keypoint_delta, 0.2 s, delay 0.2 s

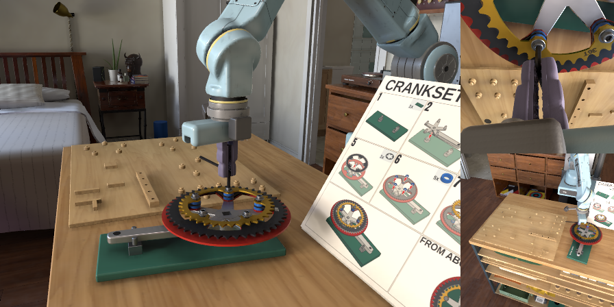R -2 215 627, 0 100 -2, -81 -1 -58, 4. Base. Camera 1156, 0 29 96, 100 -1 0

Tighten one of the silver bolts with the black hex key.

R505500499497500482498500518 B500500500
